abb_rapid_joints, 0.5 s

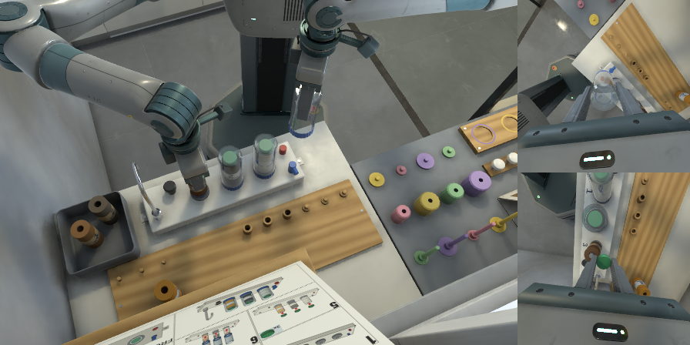R joints 106 39 -95 105 104 -92 134, 577 -187 187, -1 0 -100, 92 39 -1, 33. L joints 127 24 -99 117 -58 82 164, 444 49 285, 1 0 -100, 97 -24 1, 58. Torso joints 594. Base. Camera 933 -56 964, -43 1 -90, -1 100 1
T_ROB_R: MoveAbsJ [105.7,38.6,-95.0,105.4,103.5,-91.7,133.6], vmax, fine, tool0;
T_ROB_R: g_MoveTo 33.2;
T_ROB_L: MoveAbsJ [126.6,23.9,-98.8,116.9,-57.7,81.8,164.2], vmax, fine, tool0;
T_ROB_L: g_MoveTo 57.7;
Set_torso [593.8];
Set_base [0.0,0.0,0.0];

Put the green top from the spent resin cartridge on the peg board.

T_ROB_R: MoveAbsJ [97.7,26.8,-98.0,83.6,97.3,-86.5,123.3], vmax, fine, tool0;
T_ROB_R: g_MoveTo 25.1;
T_ROB_L: MoveAbsJ [126.6,24.0,-98.8,117.0,-57.6,81.8,164.2], vmax, fine, tool0;
T_ROB_L: g_MoveTo 45.5;
Set_base [0.0,0.1,0.0];
